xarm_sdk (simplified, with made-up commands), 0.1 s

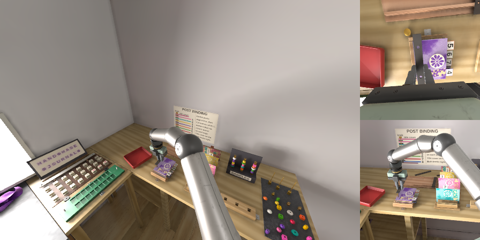R 675 200 95, 7 -5 -100, -58 -81 0, 18. Base. Camera 23 139 736, 88 -11 -46, -12 -99 0
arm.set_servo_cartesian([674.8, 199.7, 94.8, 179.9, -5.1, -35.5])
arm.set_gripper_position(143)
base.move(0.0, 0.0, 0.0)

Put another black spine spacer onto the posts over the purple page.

arm.set_servo_cartesian([669.7, 210.6, 92.9, 180.0, -5.0, -35.1])
arm.set_gripper_position(0)
base.move(-0.1, 0.1, 0.0)
